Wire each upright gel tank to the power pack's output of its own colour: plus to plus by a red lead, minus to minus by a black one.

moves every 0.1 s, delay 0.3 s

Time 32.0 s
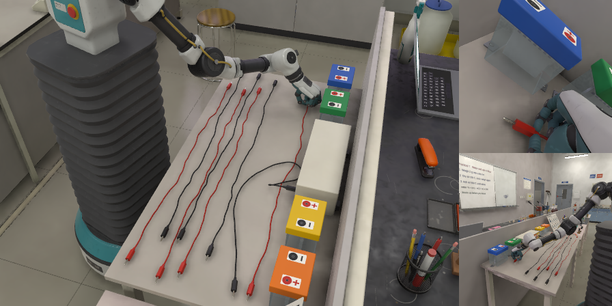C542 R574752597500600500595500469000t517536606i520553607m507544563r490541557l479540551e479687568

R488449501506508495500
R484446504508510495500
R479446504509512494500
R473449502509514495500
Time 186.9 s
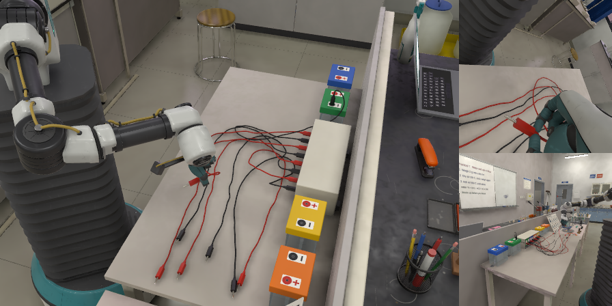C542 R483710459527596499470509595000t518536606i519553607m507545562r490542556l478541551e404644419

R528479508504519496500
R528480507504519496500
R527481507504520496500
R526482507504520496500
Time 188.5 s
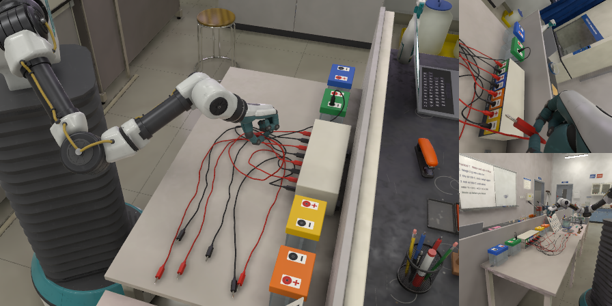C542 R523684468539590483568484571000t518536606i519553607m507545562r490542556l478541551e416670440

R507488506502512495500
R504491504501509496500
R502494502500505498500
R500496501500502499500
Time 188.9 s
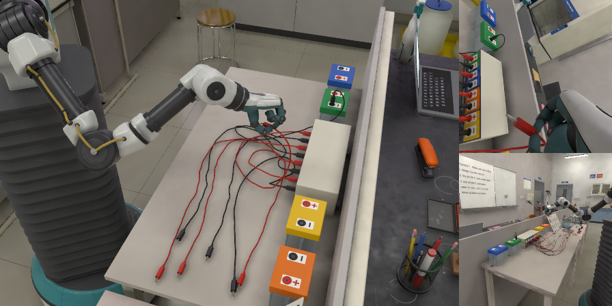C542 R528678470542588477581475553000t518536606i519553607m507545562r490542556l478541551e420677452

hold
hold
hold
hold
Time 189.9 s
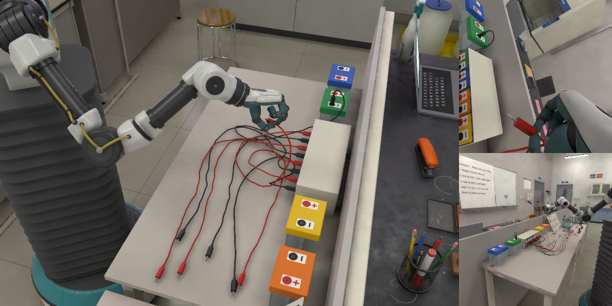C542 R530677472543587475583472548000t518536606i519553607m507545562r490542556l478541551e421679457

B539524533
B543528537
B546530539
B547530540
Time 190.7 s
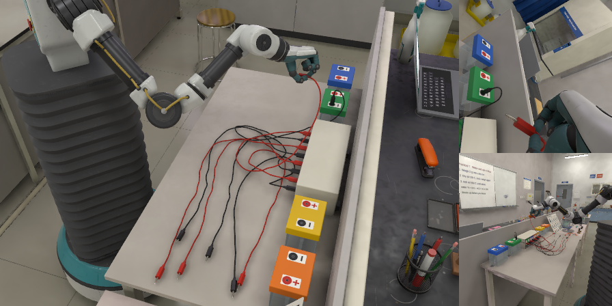C542 R559677531547587483574472561000t518536606i519553608m507545562r490542556l478541551e453679494

B532520527
B524515521
B516510514
B508505507
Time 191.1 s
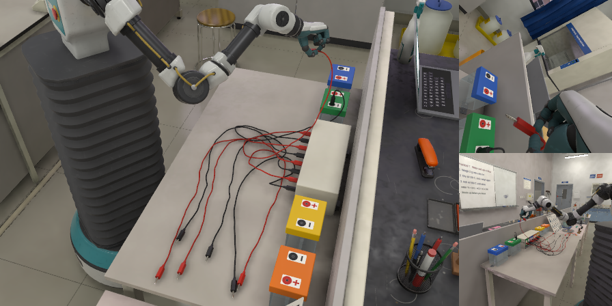C542 R571677567548587488567472568000t518536606i519553608m507545562r490542556l478541551e469679520

hold
hold
hold
hold
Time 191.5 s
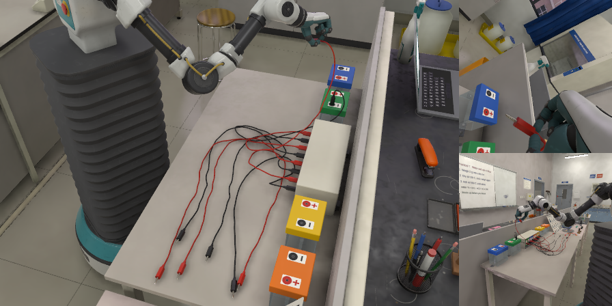C542 R574677580549587489565472571000t518536606i519553608m507545562r490542556l478541551e475679531

hold
hold
hold
hold
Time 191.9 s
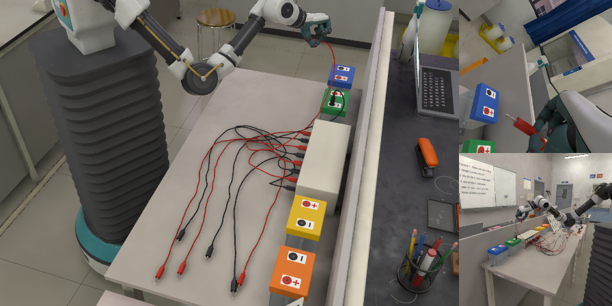C542 R574677579549587490565472571000t518536606i519553608m507545562r490542556l478541551e475679532

R502502501500501498500
R505508502499503496500
R510517504498506493500
R514522504496508491500
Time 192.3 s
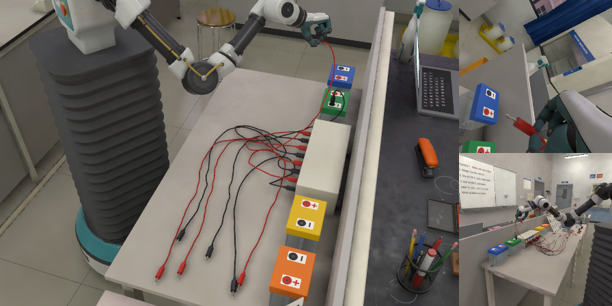C542 R574677580549587490565472571000t518536606i519553608m507545562r490542556l478541551e475679533

R516526503494509488500
R516526501492510486500
R513524499490509486500
R510518499488508486500
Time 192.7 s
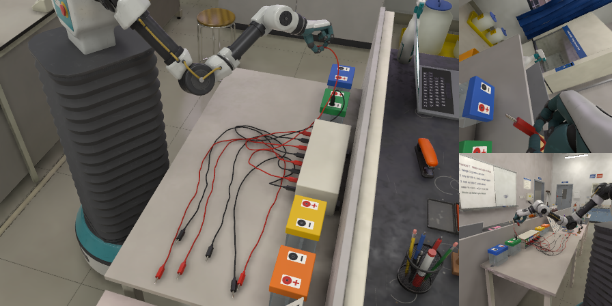C542 R579684580555581482568468566000t518536606i519553608m507545562r490542556l478541551e473684539

R507512499486506486500
R505509500485505487500
R504506500484504487500
R504503500483502488500
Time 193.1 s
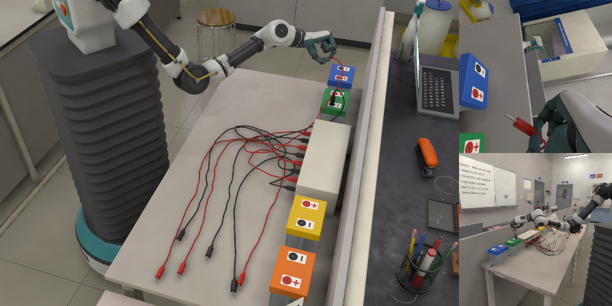C542 R585693580566566465569464563000t518536606i519553608m507545562r490542556l478541551e468689549

R504502501483500488500
R504501500483499488500
R505503500483498489500
R505504499482497490500
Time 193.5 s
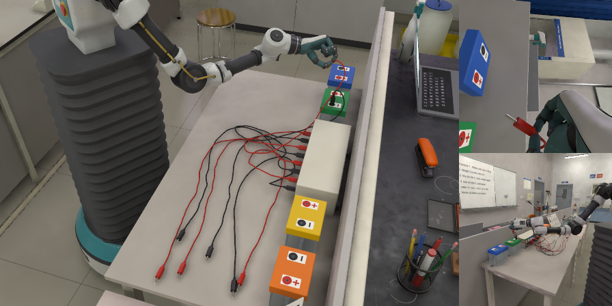C542 R588695579574545450566467567000t518536606i519553608m507545562r490542556l478541551e465691554

R506505497482496491500
R506508494482496492500
R506511492484496493500
R505515492486496495500
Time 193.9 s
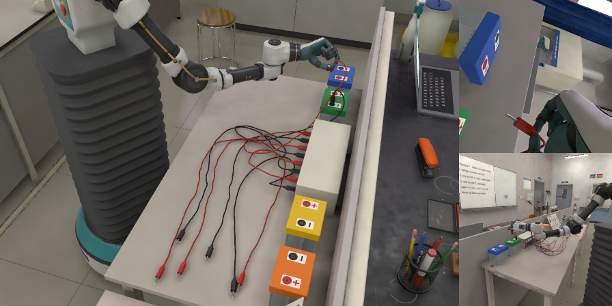C542 R590696579580522444560474576000t518536606i519553608m507545562r490542556l478541551e467690552

R503516494490496497500
R501515495494497498500
R500511498497499499500
R499507499
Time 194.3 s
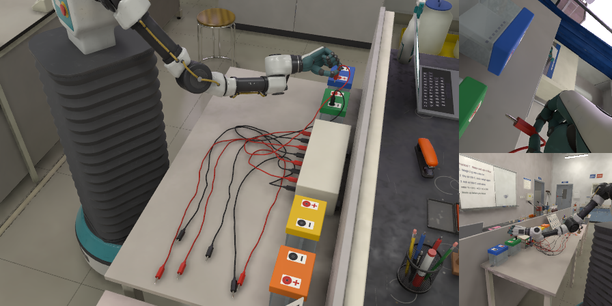C542 R593701576584503446554486583000t518536606i519553608m507545562r490542556l478541551e470687548

R499503501
hold
hold
R498497500
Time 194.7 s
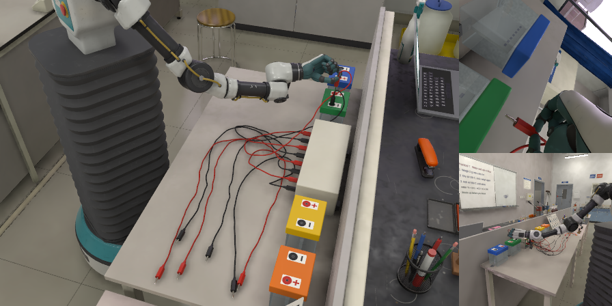C542 R594706575585500447553489584000t518536606i519553608m507545562r490542556l478541551e471686547

hold
R498498500
R498500500498500499500
R498501501497500499500
R498502501497500499500
R498502501498500499500
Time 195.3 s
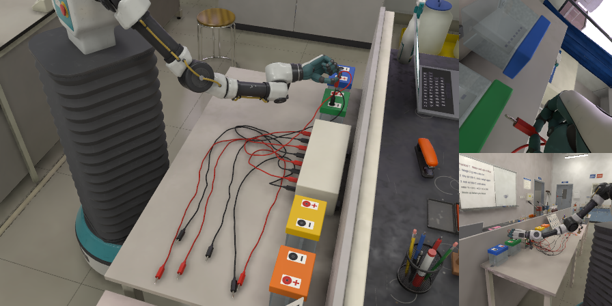C542 R594707575585500447553489584000t518536606i519553608m507545562r490542556l478541551e471686547

R497503500
R498503500
R498503500
R499502500
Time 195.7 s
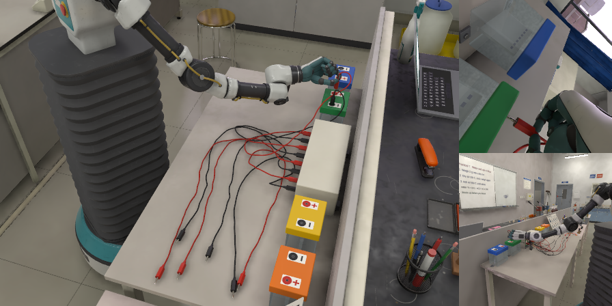C542 R594708575585497447553492585000t518536606i519553608m507545562r490542556l478541551e472686548

R498502500
R498501500
hold
hold
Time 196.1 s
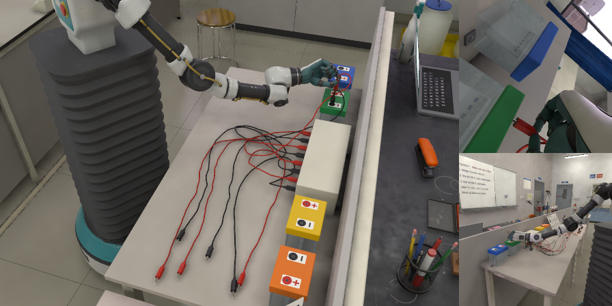C542 R594710575585497447553492585000t518536606i519553608m507545562r490542556l478541551e472685548

hold
R499501501t501509496i502492495m500499501r500501500
R498504501t502512494i503489493
R498507501t502512494
R497510500t502512494i502488493
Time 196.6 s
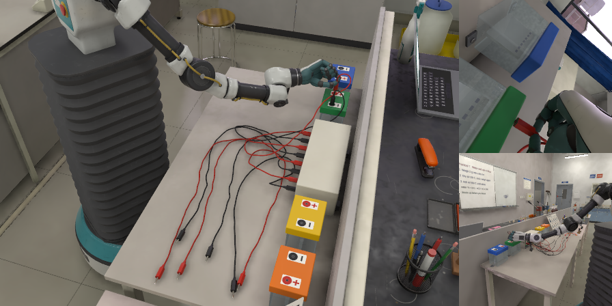C542 R594711575585497447553491585000t517536606i519553608m507545562r490542556l478541551e472685548

R497510501m500501500
R497511501
R497512500t503512494
R497513499
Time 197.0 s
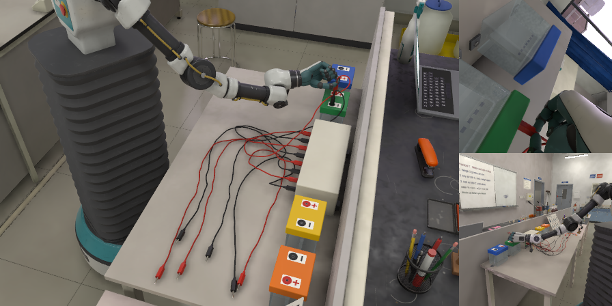C542 R594712575585497447553491585000t517537605i519553608m507544563r490543556l478541551e473685549

R497513499
Ri503486491
hold
hold
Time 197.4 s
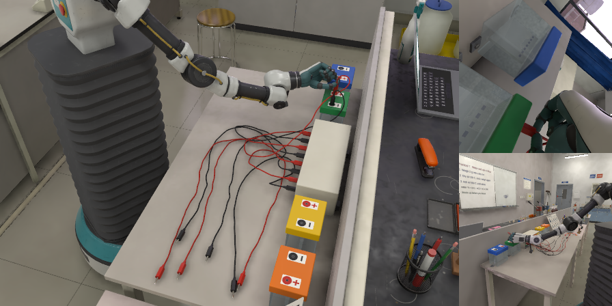C542 R593713576585496447552490585000t515538606i519554609m507545563r490543556l478541551e474684551

R498505500
R498501500
R498497500
R499494500
R499494499
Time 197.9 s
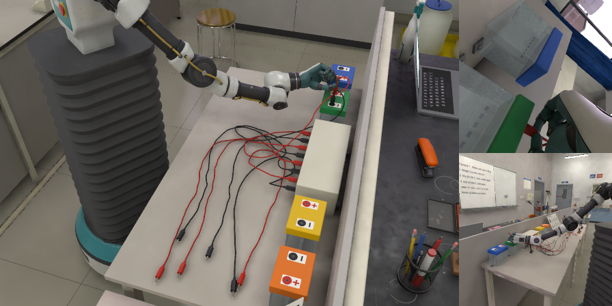C542 R593714576585496447552490585000t515538606i519554609m507545563r490543556l478541551e474684551

R498494500499500499500
hold
hold
R499495500
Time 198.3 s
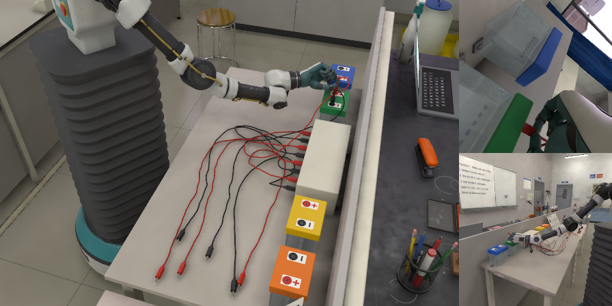C542 R594714576585497447553492585000t517538606i519553608m507545563r490543556l478541551e473685549

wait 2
R498497500t501511494i502490493
R498498500t501503498i501499496m500499505r500498504l500500502
R497498501t500495501i499509499m500499508r500496506l501498507
R494497503t500491501i498512500m499501507r500499505l500499505
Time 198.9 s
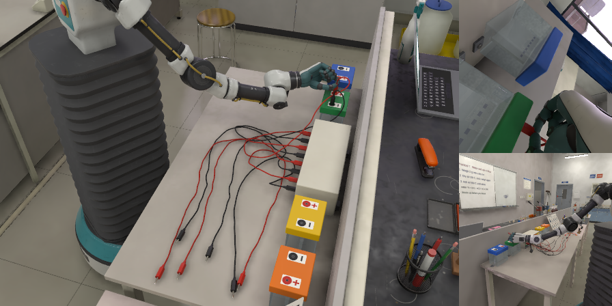C542 R593714575585496447552492585000t518538606i519553608m507545563r490543556l478541551e473685549

R487497505t500490501i498511501m499500506r500500503l500499502
R481496505499500501500t500495500i499505500m500500502r500500502l500500502
R473495499497500502500i500501500m500500501r500500502
R467493491495500503500m500499501r500500502
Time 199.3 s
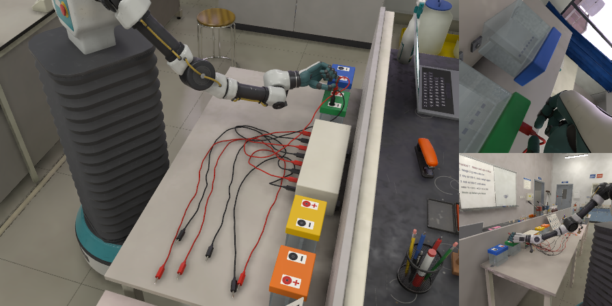C542 R592713576585496447552492585007t518531607i518563608m506545571r490540562l478540557e472685549

R461492479492499504500r500500502l500500501
R458489470490498506500r500500502
R458487465488496507500m500500501l500499501
R460484467488495508500
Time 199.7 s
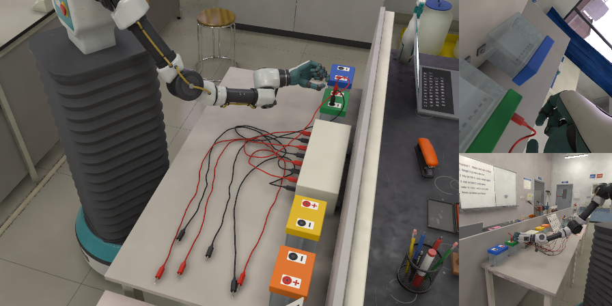C542 R582712574585497447552497585011t518529606i518565608m506544573r490540564l478540558e463691544

R465481471487495509500
R471481478487494510500
R479483483487494511500
R486486487487494512500
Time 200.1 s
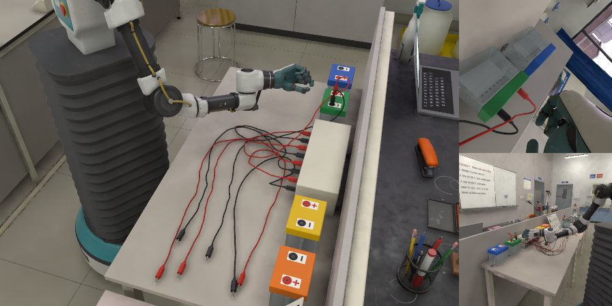C542 R566707561589498454546516587011t518529606i518565608m506544574r490540566l478539560e448693524

R494489490486494513500
R500492493486493513500
R505494495486493514500
R508496497486494515500
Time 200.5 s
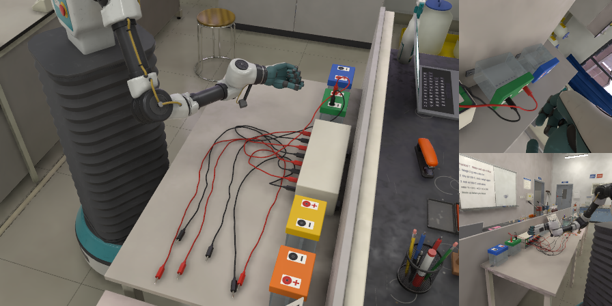C542 R559701555592504462534537586011t518529606i518565608m506544574r490540566l478539560e442688509

R511495498486493515500
R513494498487493515500
R514492497488492514500
R513492498489493512500
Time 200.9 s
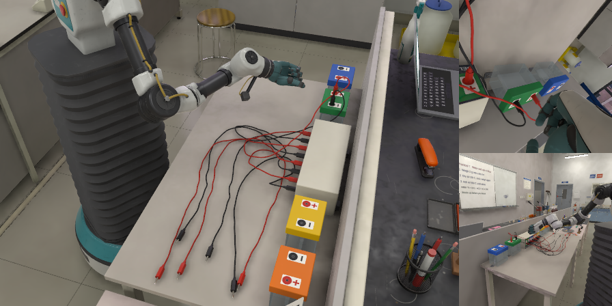C542 R561700553594515468518558580011t518529606i518565608m506544574r490540566l478539560e449681503

R510492498491494510500
R506494499494496507500
R503495500497498504500
R501497500
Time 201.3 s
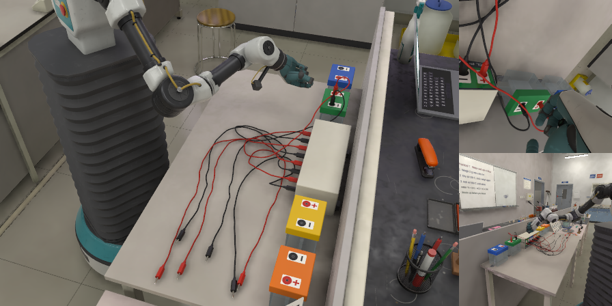C542 R566698552593526475498572569011t518529606i518565608m506544574r490540566l478539560e459675503

hold
R499498500500500500500
R499499501
hold
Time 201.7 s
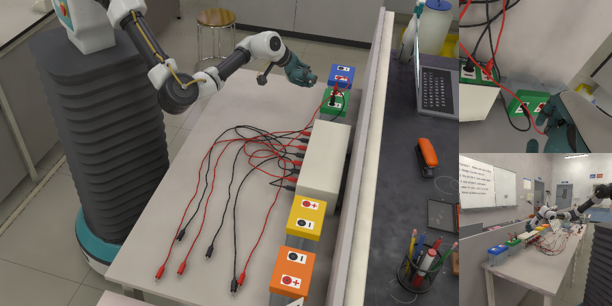C542 R568697551592530476493574566011t518529606i518565608m506544574r490540566l478539560e462673505

B497497497
B493493492
B488488485
B483484479
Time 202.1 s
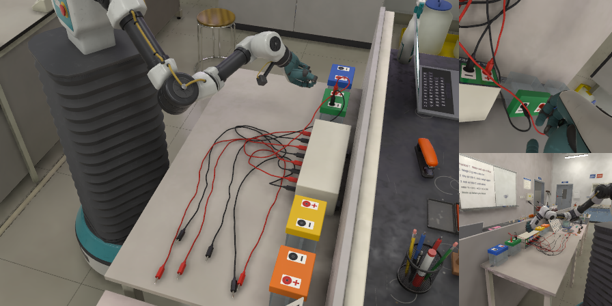C542 R568697551592530476493574566011t518529606i518565608m506544574r490540566l478539560e462673505

B477479473
B473476470
R498497500 B471473466
B469471463
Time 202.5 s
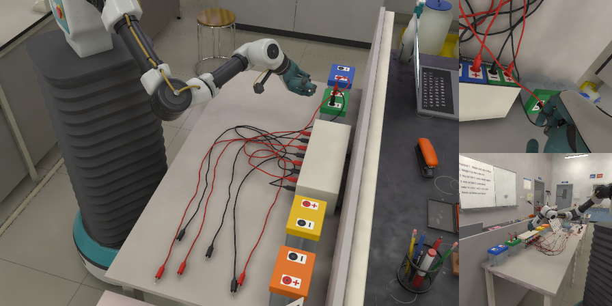C542 R565697536591530472496574567011t518529606i518565608m506544574r490540566l478539560e458673495

B467470461
B467470462
B468471463
B471473465
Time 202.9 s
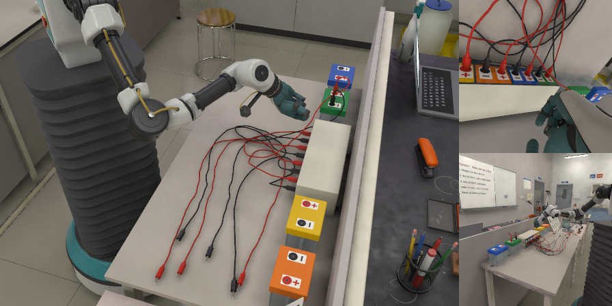C542 R555697502588530463502574567011t518529606i518565608m506544574r490540566l478539560e446673474

B473475468
B477478472
B481482477
B486487483
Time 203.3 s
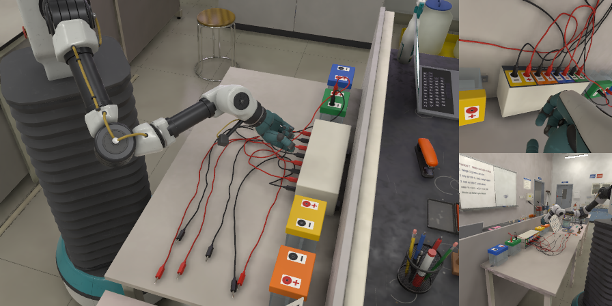C542 R541697468584530454510574566011t518529606i518565608m506544574r490540566l478539560e429673452

B491491489
hold
hold
hold
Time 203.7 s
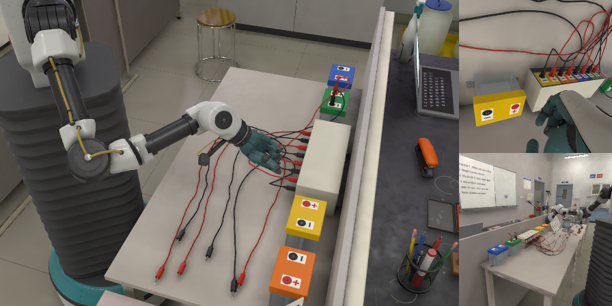C542 R531697449581530449514574566011t518529606i518565608m506544574r490540566l478539560e418673438

hold
hold
hold
hold
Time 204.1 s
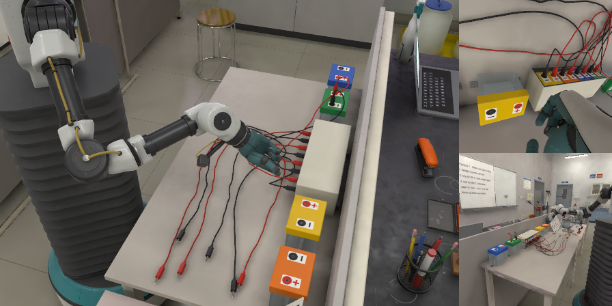C542 R531697449580530449514574565011t518529606i518565608m506544574r490540566l478539560e417673437

hold
hold
R499500500500499502500
R498503499501497504500
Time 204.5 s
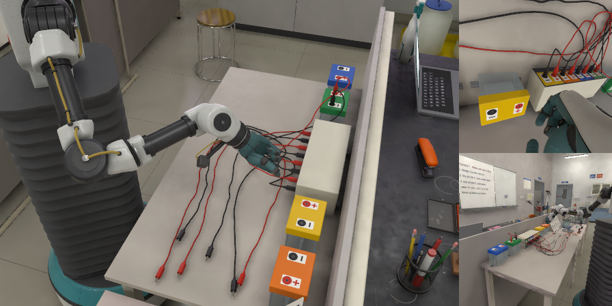C542 R531697448580530449514574566011t518529606i518565608m506544574r490540566l478539560e417673437

R495507496501495508500
R492510494502494511500
R489513492502492514500
R486515491502490516500
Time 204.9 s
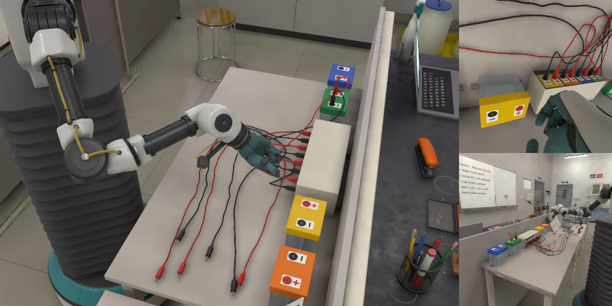C542 R531698448580534451509574566011t518529606i518565608m506544574r490540566l478539560e417672436

R482516490502489518500
R480516489502489518500
R476517489502489518500
R474517488502490518500
